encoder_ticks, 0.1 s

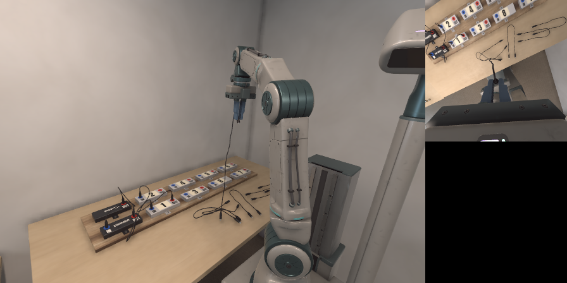R joints 55 6 -66 73 6 103 -11, -105 -354 506, -1 -3 -100, -94 33 0, 11. Torso joints 515. Base. Camera 504 187 646, -63 -72 -30, -76 65 4
2679,2113,1293,2876,2113,3220,1924,11,515,0,0,2048

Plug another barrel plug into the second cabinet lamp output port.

2779,2200,1290,2777,2201,3280,1863,0,515,0,0,2048
